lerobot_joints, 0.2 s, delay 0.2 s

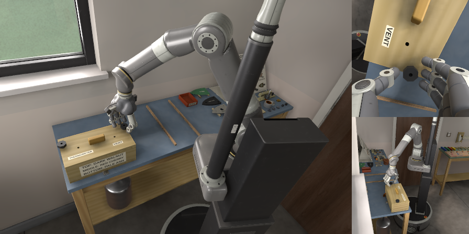R joints -77 27 -17 107 -2 51 -1, 306 481 140, 3 6 -100, 75 65 6, 48, tips 0 -37 176, 30 33 178, 0 35 178, -30 33 178. Torso joints 820. Base. Camera -500 416 866, 75 -17 -63, -13 -99 11
{"j1.pos": -77.0, "j2.pos": 27.3, "j3.pos": -17.4, "j4.pos": 106.6, "j5.pos": -1.9, "j6.pos": 51.1, "j7.pos": -0.9, "grip.pos": 32, "thumb_x.pos": 0.0, "thumb_y.pos": -36.7, "thumb_z.pos": 176.1, "index_x.pos": 30.3, "index_y.pos": 32.8, "index_z.pos": 177.9, "middle_x.pos": 0.0, "middle_y.pos": 35.0, "middle_z.pos": 178.3, "ring_x.pos": -30.3, "ring_y.pos": 33.1, "ring_z.pos": 177.8, "t1.pos": 820.0, "forward.pos": 0.0, "left.pos": 0.0, "turn_left.pos": 0.0}

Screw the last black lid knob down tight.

{"j1.pos": -78.9, "j2.pos": 25.5, "j3.pos": -18.3, "j4.pos": 109.6, "j5.pos": -1.8, "j6.pos": 45.7, "j7.pos": 2.4, "grip.pos": 33, "thumb_x.pos": 0.0, "thumb_y.pos": -37.5, "thumb_z.pos": 176.0, "index_x.pos": 30.3, "index_y.pos": 35.5, "index_z.pos": 178.2, "middle_x.pos": 0.0, "middle_y.pos": 35.7, "middle_z.pos": 178.0, "ring_x.pos": -30.3, "ring_y.pos": 34.8, "ring_z.pos": 178.0, "t1.pos": 820.0, "forward.pos": 0.0, "left.pos": 0.0, "turn_left.pos": 0.0}
